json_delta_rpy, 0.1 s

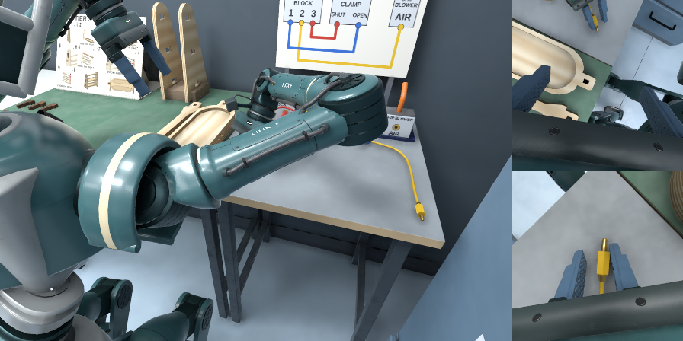R 338 -273 871, -41 32 -86, 60 80 1, 30. L 306 -109 1090, 5 -44 -90, -99 -12 0, 110. Base. Camera -222 -443 1288, 78 18 -60, 21 -98 -1

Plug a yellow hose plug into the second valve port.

{"right": {"position": {"x": 1.1, "y": -1.7, "z": 0.0}, "rotation": {"roll": 0.0, "pitch": -0.1, "yaw": -3.5}}}
